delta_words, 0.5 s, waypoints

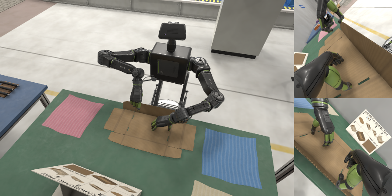R -66 931 790, -1 100 -5, -9 -6 -99, 25, tips 17 19 107, 17 75 108, 6 44 74, -10 40 66, -22 39 60. L 78 997 668, -1 100 -1, 95 1 -31, 76, tips 15 -1 124, 21 -93 125, 4 -93 125, -12 -93 122, -27 -93 108. Base. Camera 1014, -1 73 68, 100 2 0

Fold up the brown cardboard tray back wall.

R right 18 down 11 away 25 tipnear 6 ccw 7 close 1t500500500m500500500r500500500l500500500 L right 2 down 14 away 1 tipaway 1 tipright 1 open 4t499502500i500500500m501495501r500500500l500499499
